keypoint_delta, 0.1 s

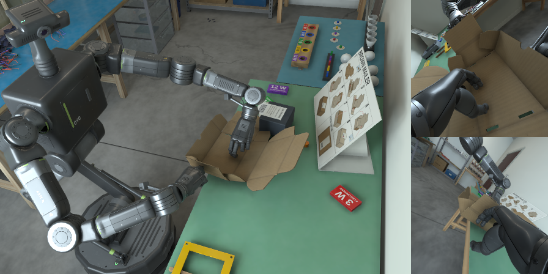R -120 973 749, 21 91 37, 45 -42 79, 45, tips 15 16 125, 24 77 126, 6 77 125, -10 40 66, -22 39 60. L 36 1008 935, -9 100 2, 44 2 90, 44, tips 15 -17 124, 24 -77 125, 6 -76 125, -10 -40 66, -21 -39 60. Base. Camera 1825, -6 70 71, 100 9 0

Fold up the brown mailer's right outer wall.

R519499533503499505497502498t500500500i500500500m500500500r500500499l500500500 L500512499500500510497502501t501500501i500500500m499493503r500500500l500500500 B500500500
